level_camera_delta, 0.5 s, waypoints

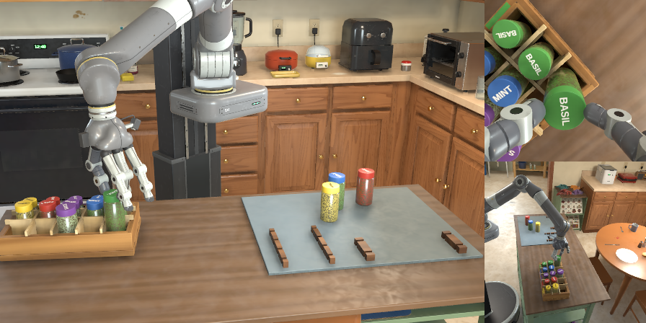R -307 500 1167, 4 100 -1, 76 -4 -64, 38, tips 0 -32 175, 30 94 177, 0 29 178, -30 95 177. Base. Camera 660, 0 35 94, 100 0 0

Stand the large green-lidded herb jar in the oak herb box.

R500533500500500500485t500515495i500500500m500477492r500500500 B500500500
